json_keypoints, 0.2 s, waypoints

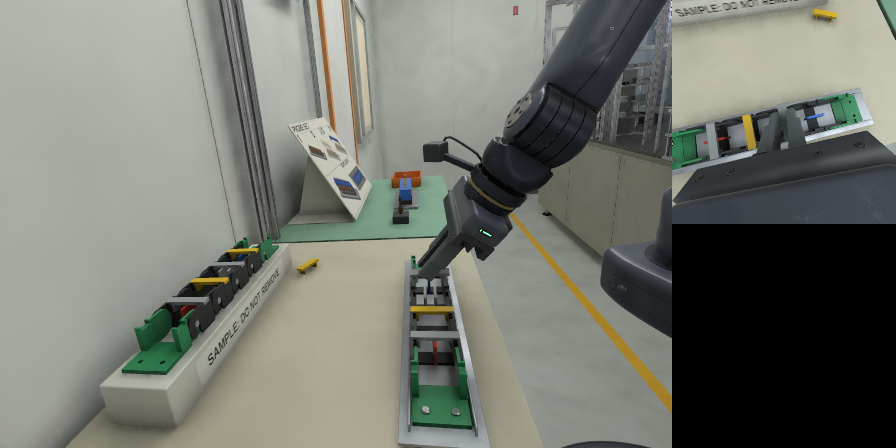R 478 -29 953, 49 -35 -80, -30 -93 22, 12. Base. Camera 641 442 1179, -8 -95 -30, -99 12 -11
{"arm": {"points": [419.2, 13.0, 1049.1, 483.2, -13.9, 949.9, 473.8, -43.5, 957.0]}, "base": [0.0, 0.0, 0.000]}

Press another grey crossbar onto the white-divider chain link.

{"arm": {"points": [420.0, 13.0, 1048.9, 482.0, -19.3, 950.9, 476.2, -37.9, 955.3]}}
